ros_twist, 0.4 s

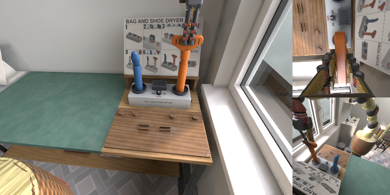R 782 -259 316, 4 1 -100, 95 31 4, 21. Base. Camera 182 -359 517, 67 34 -66, 42 -91 -5

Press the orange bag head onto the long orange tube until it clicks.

twist: {linear: {x: 0.002, y: 0.001, z: -0.010}, angular: {x: 0.00, y: 0.00, z: 0.00}}
gripper: {position: 0.010}
cmd_vel: {linear: {x: 0.000, y: 0.000}, angular: {z: 0.000}}
